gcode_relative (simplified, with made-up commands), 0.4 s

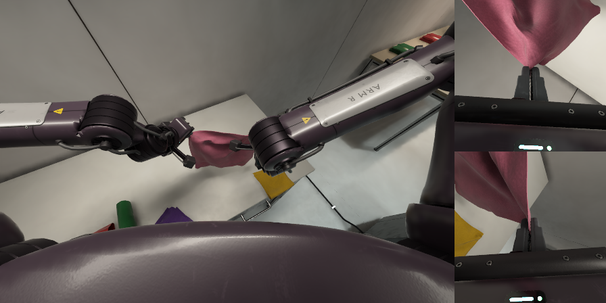R 454 -106 1218, 79 0 -62, 62 0 79, 2. L 456 133 1221, 69 -18 -71, -41 70 -58, 2. Base. Head 0 58. Camera 124 -1 1641, 53 0 -85, 0 -100 0

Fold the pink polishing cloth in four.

T1 G91 G1 X-0.2 Y1.4 Z0.1 A0.0 B0.0 C0.0 S3.0
T2 G91 G1 X0.0 Y1.2 Z-0.1 A0.0 B0.0 C0.0 S3.3
M100 (base) -51.5 40.0 -11.4
